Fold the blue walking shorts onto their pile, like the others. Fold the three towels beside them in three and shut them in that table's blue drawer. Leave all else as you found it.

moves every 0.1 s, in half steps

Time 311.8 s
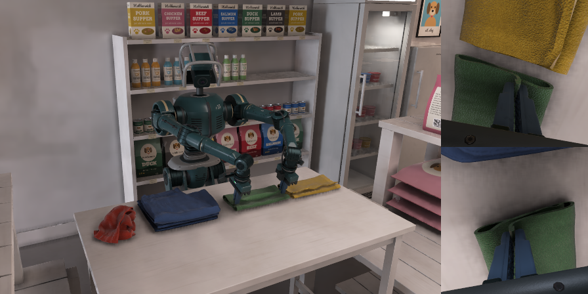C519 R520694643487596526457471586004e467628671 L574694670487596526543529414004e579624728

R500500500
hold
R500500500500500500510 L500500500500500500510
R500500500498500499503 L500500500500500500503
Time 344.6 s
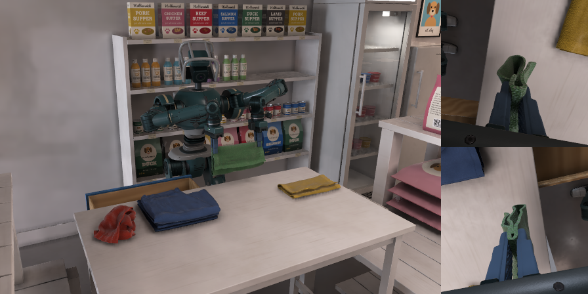C519 R496654689504600492455509589008e421619698 L549654716504600492544491411011e583594786

hold
L500500500
hold
hold
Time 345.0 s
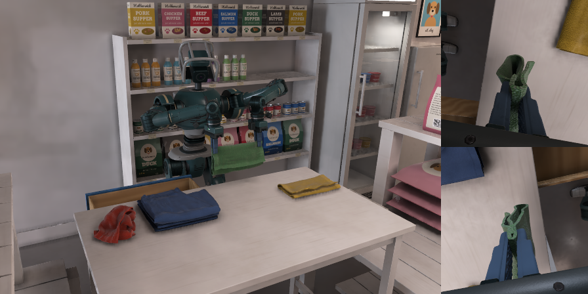C519 R496654689504600492455509589008e421619698 L549654716504600492545491411011e583594786

hold
hold
hold
hold
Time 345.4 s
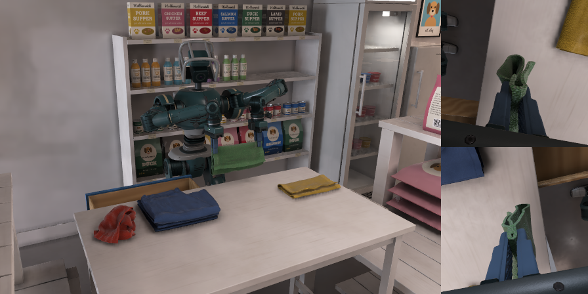C519 R496654689504600492455509589008e421619698 L549654716504600492545491411011e583594786

hold
hold
hold
hold
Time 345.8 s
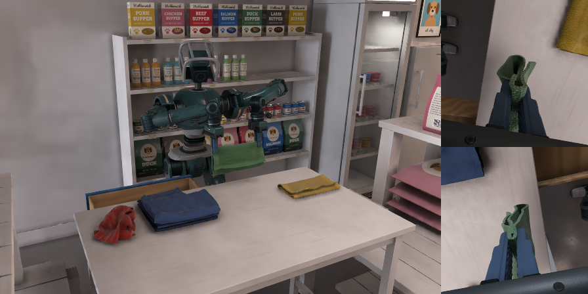C519 R496654689504600492455509589008e421619698 L549654716504600492545491411011e583594786

hold
hold
hold
hold
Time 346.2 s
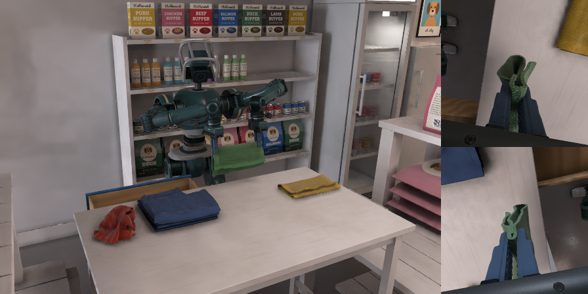C519 R496654689504600492455509589008e421619698 L549654716504600492544491411011e583594786

hold
hold
hold
hold
hold
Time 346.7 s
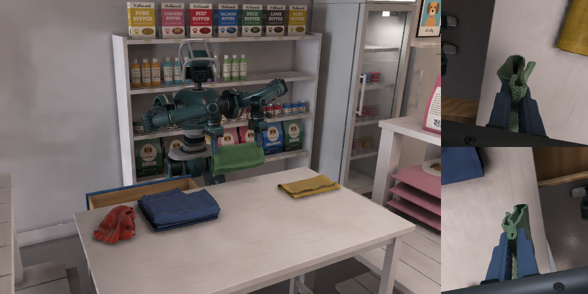C519 R496654689504600492455509589008e421619698 L549654716504600492544491411011e583594786

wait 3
B500497500
B499493500
B497489500
B496486500
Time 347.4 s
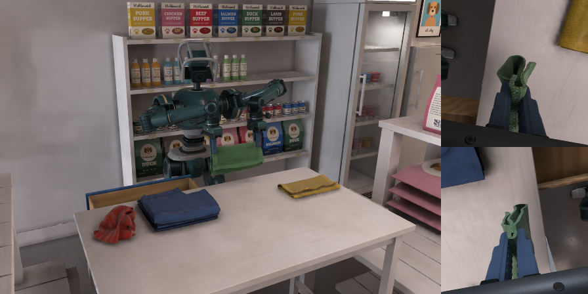C519 R494654689504600492455509589008e418619698 L547654716504600492545491411011e580594786

B495482500
B495478499
B494475499
B493472499
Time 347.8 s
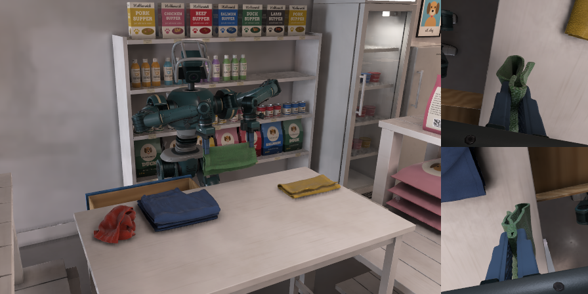C519 R485654687504600492455509589008e409619696 L538654714504600492544491411011e571594784

B492470500
B491468500
B491466500
B491463499
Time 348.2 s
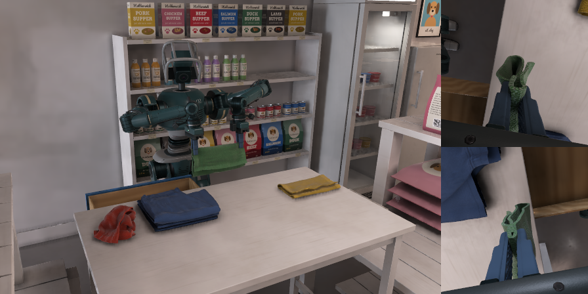C519 R471654684504600492455509589008e396619693 L524654711504600492544491411011e558594781

B490462499
B490461499
B490460500
B490460500
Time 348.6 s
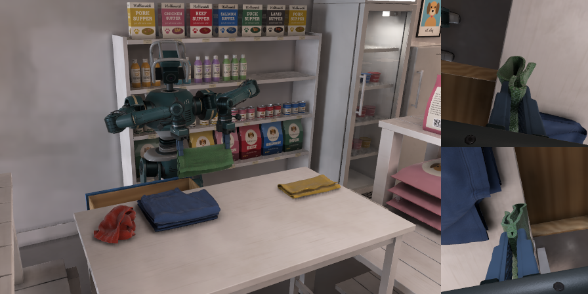C519 R454654680504600492456509589008e379619689 L507654707504600492544491411011e541594777

B489460499
B490460499
B490460499
B490462500
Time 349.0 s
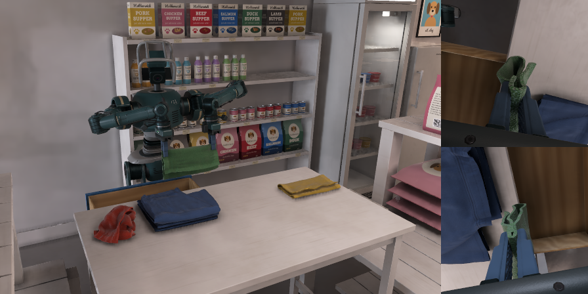C519 R437654676504600492456509589008e362619686 L490654703504600492544491411011e524594773

B490464499
B491465499
B492467499
B493469500
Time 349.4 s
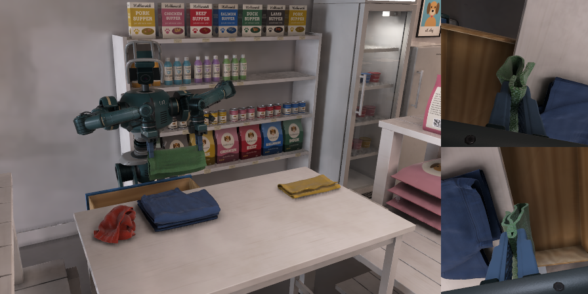C519 R421654673504600492456509589008e346619683 L475654700504600492544491411011e509594770

B493472500
B493475500
B494478500
B495481500
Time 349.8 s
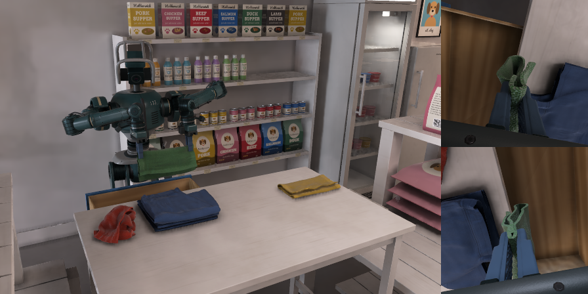C519 R410654671504600492456509589008e335619681 L464654698504600492544491411011e498594767

B496485499
B497489499
B498492500
hold
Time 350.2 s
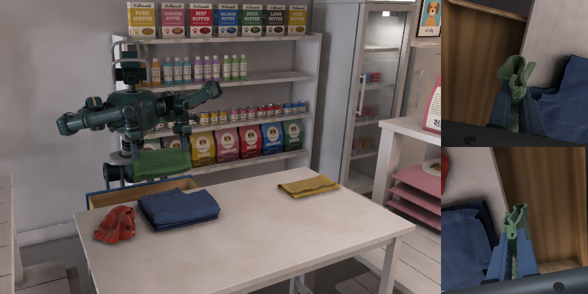C519 R405654670504600492456509589008e330619680 L458654696504600492544491410011e493594766

hold
hold
hold
hold
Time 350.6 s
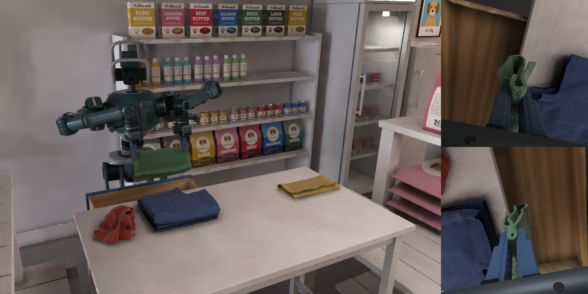C519 R405654670504600492456509589008e330619679 L458654696504600492544491411011e493594766

hold
R500508500 L500508500
R500518500 L500518500
R500532500 L500532500
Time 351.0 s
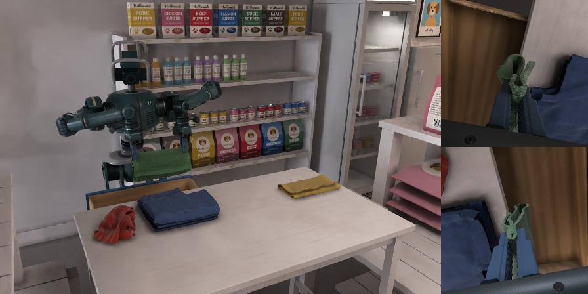C519 R405655670504600492456509589008e330620679 L458655696504600492544491411011e493595766

R500542500 L499542502
R499552502502500501500 L499552502502500501500
R499556502 L500558500
R499560502 L500560500
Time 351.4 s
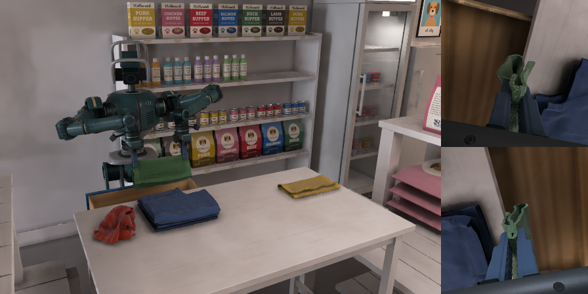C519 R405666670504600493456508589008e329624679 L458666696504600492544492411011e494599764

R500560500 L500560503
R499560502502498501500 L499560502502500501500
R499560502 L499560502
R500558500 L500560500e498520489
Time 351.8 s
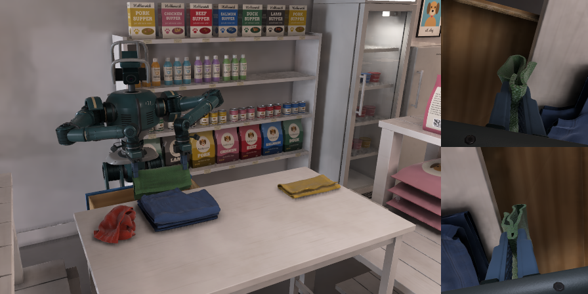C519 R405678670503600493455507589008e328630679 L458678697503600493544493411011e495605762

R500558500 L499560502
R499560502502500501500 L499560502502498501500
R499560502 L499560502
R499562502502500501500 L500562503502500501500
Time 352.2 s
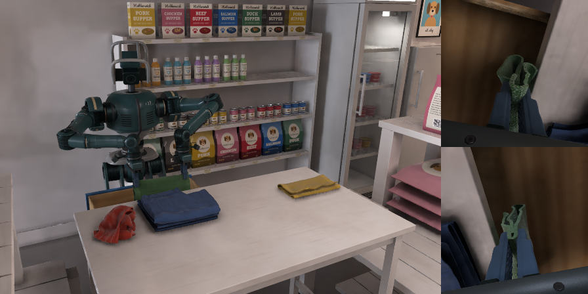C519 R405691670502600494455506589008e328636680 L458691697503600494545493411011e494610759

R499562502504500501500 L499562502503500502500
R499562502 L499562502
R499560502503500502500 L498560503503500502500
R497554508503500502500 L497554508503500502500
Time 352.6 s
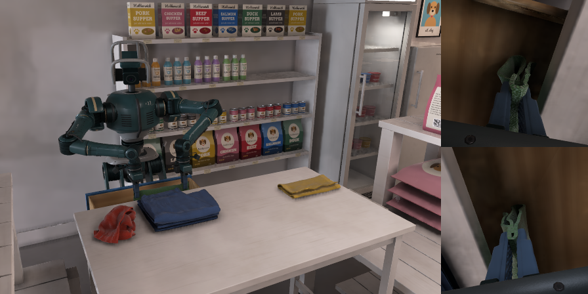C519 R404704670502600496455504589008e329642681 L458704697502600496545496411011e493618757

R491548516503500502500 L494548515503500502500
R484542530504500501500 L485542528506500502500
R478540541506500502500 L478540541506500502500e502510501
R476536544508500503500 L475538546507500505500
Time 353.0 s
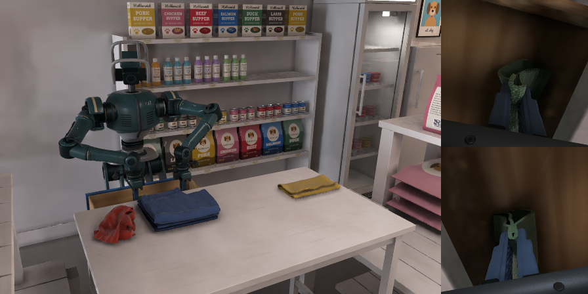C519 R402714676501600499455501589008e327647682 L455714703500600500545499411011e493622756

R475536546508500506500 L476536544507500505500
R476534544508500506500 L477536545509500504500
R477534543509500504500 L477534543509500504500
R479532539508500503500 L480532538507500505500
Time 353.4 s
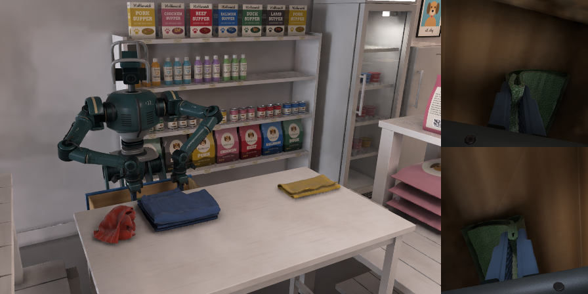C519 R397721685497600505455494589008e325651684 L450721712498600505545506411011e493626756

R481528533505500503500 L484528533505500503500
R487522525503500502500 L487522525
R493514517 L490516517503500502500
R496508509502500501500
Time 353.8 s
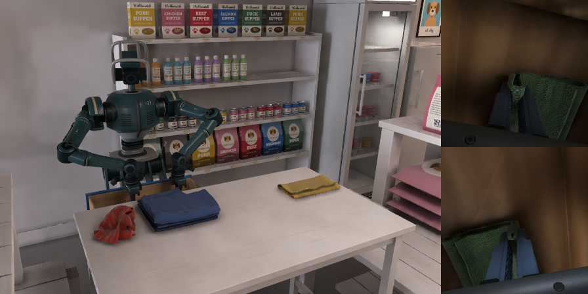C519 R394726691496600507455492589008e323653685 L448726717496600507545508411010e494629757

R498502503502500501500 L499502504
hold
L500500500
hold
